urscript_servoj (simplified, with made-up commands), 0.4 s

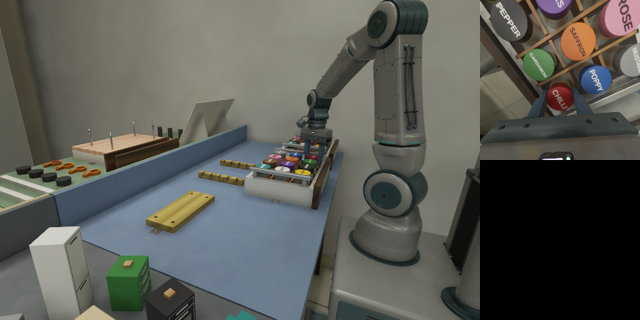R joints 25 6 -27 122 3 53 -118, 294 -288 83, -1 0 -100, 90 -43 -1, 47. Torso joints 366. Base. Camera 181 673 363, 38 -87 -30, -91 -41 2
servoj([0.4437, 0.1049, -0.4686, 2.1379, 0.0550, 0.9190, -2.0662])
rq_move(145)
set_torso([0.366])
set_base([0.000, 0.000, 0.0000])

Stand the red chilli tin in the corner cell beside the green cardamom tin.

rq_move(110)
set_base([0.000, 0.000, -0.0002])
